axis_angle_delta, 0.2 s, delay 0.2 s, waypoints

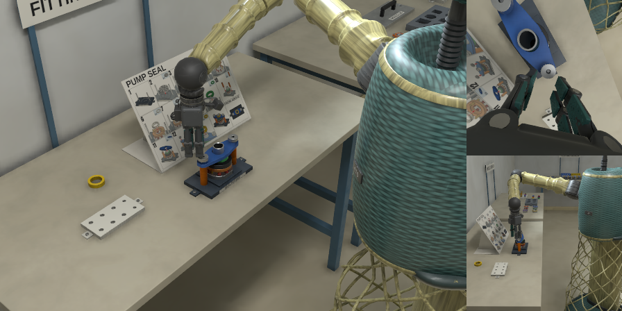R 546 -375 147, 0 0 -100, 11 99 0, 37. Base. Camera 590 1016 1112, -9 -81 -58, -99 11 0

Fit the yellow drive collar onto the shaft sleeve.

position: 8.7 -1.4 -2.0; rotation: -0.28 0.15 -0.95 0.6
